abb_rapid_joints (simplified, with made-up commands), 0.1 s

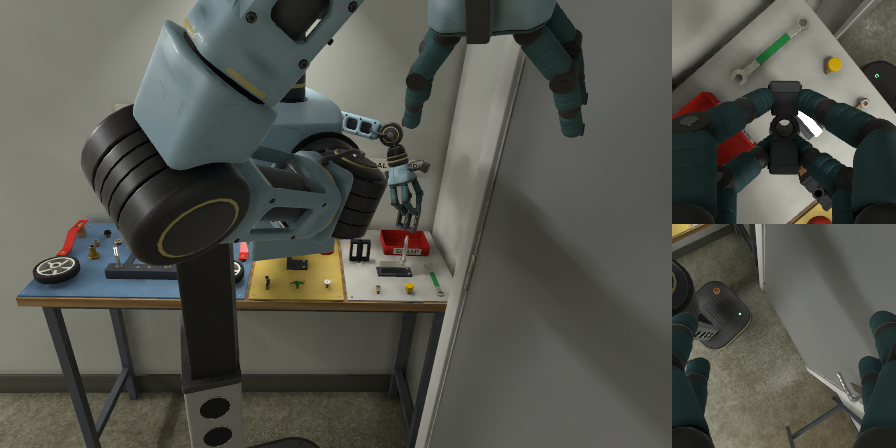R joints 71 145 -19 102 -24 115 -135, 139 -398 658, 43 29 -86, 71 -70 12, 112, tips 19 -66 131, 19 66 131, -19 66 131, -19 -66 131. L joints 53 73 -66 107 -91 60 -118, 476 272 204, 22 -36 -91, -83 -55 2, 11, tips 18 14 130, 19 -13 130, -19 -6 130, -19 7 129. Torso joints 845. Base. Camera -113 -715 731, 31 83 -46, 95 -32 6
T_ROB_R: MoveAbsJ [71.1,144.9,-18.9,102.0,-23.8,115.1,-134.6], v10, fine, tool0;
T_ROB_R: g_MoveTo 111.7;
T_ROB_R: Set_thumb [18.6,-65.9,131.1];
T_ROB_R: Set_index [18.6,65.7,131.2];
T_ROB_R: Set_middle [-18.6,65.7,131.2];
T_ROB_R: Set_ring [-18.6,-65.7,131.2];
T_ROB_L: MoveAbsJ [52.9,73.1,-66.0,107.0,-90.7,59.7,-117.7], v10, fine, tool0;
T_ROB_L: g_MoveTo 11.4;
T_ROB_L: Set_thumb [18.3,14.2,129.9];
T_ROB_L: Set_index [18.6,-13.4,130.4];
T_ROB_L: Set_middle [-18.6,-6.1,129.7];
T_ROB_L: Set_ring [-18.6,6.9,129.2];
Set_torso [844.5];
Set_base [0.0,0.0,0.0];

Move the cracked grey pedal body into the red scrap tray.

T_ROB_L: MoveAbsJ [52.5,72.1,-67.3,105.2,-103.6,59.1,-89.6], v200, fine, tool0;
T_ROB_L: g_MoveTo 0.0;
T_ROB_L: Set_thumb [18.3,-5.2,119.9];
T_ROB_L: Set_index [18.6,18.1,110.9];
T_ROB_L: Set_middle [-18.6,20.4,112.2];
T_ROB_L: Set_ring [-18.6,-18.5,112.7];
